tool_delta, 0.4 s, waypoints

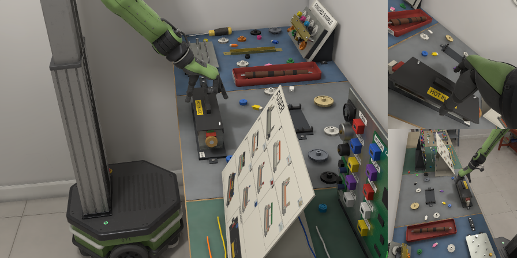R -4 731 1339, 0 100 -2, 100 0 5, 69, tips 15 -10 124, 16 105 124, 5 43 80, -10 40 66. Base. Camera 843, -3 53 85, 100 6 0

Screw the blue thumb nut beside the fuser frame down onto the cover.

R488506497500500500487t500512501i499490501m501500495r500500500 B500500500
